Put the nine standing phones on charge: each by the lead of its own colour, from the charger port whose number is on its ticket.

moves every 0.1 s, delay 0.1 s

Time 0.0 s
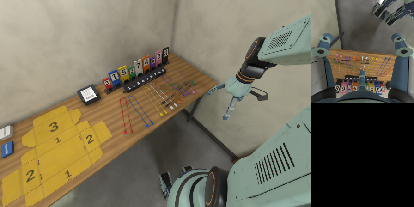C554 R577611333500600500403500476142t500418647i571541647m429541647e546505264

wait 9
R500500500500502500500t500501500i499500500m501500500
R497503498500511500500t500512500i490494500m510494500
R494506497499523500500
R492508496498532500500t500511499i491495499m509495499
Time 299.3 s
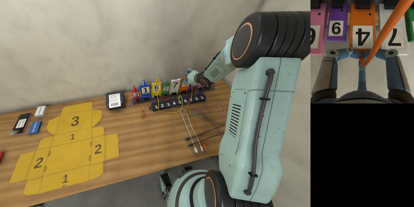C554 R552641407482567572408463511007t500488631i509505631m488507632e553530311

R500499500t500504498i495496497m506497497
R500494501499501497500t500506496i492495495m509495494
R500490501497502494500t500507496i492495494m509495493
R499489501494504489500i492495494m510495493
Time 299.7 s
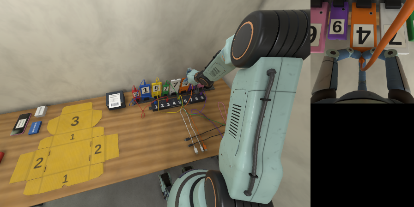C554 R552639407486569571406467513005t500489631i508504630m489506632e551528310

R499491502492505485500
R497493502488506483500t500507496i490494494m511494492
R496495503481507482500i491494494
R498494504477508484500
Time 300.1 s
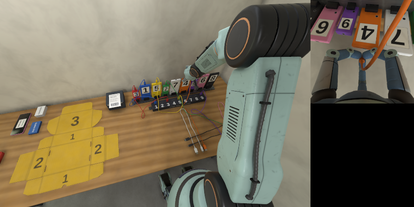C554 R552636408510581557403494525005t500490631i508504630m489506632e545527308

R499494504474507491500t500508495i489493492m513493490
R499494504472505500500t500510493i488492490m514492488
R499495503472503507500
R500496503474501511500
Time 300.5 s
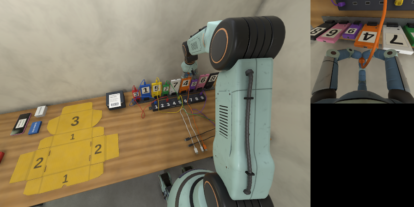C554 R552633408514598516405509531005t500490631i508504630m489506632e543536318

R501497503478499513500t500509494
R501497502484498512500
R502499500492498507500
R501500499t500508495i490493492m513493490
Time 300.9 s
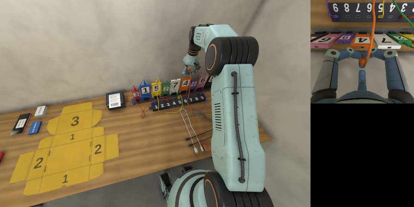C554 R551632408501600497404502527005t500490631i508504630m489506632e548549326

Rt500506497i493495495m510495493
Rt500506496
Rm510495492
hold
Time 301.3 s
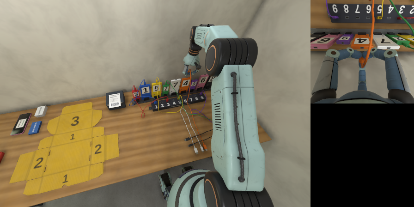C554 R551632408501600497404501527005t500490631i508504630m489506632e548549327

hold
hold
hold
hold
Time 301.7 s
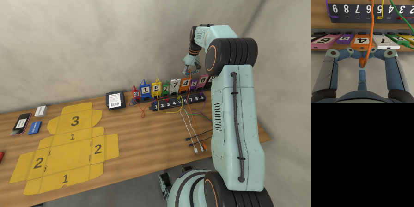C554 R552632408501600497404501527005t500490631i508504630m489506632e548549327

hold
hold
hold
hold
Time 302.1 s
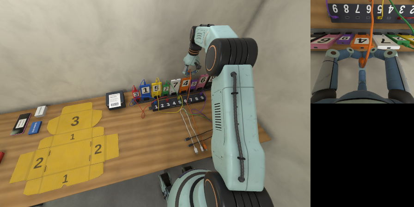C554 R552632408501600497404501527005t500490631i508504630m489506632e548549327

hold
hold
hold
hold
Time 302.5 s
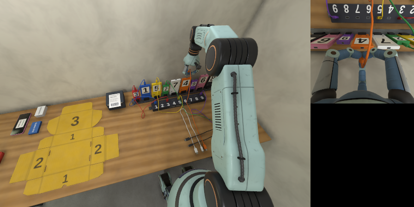C554 R552632408501600497404501527005t500490631i508504630m489506632e548549327

hold
hold
hold
hold
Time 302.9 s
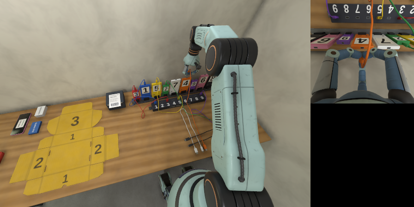C554 R552632408501600497404501527005t500490631i508504630m489506632e548549327

hold
R500507497494501499500
R501514494490502498500
R500516496491502498500t500507496i493494495m511494491
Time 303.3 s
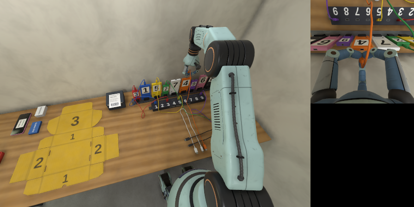C554 R552635407502599490404505529005t500490631i508504630m489506632e548554329

R500512498494501499500t500506496
R500508499
R500507500m510494492
R500507500
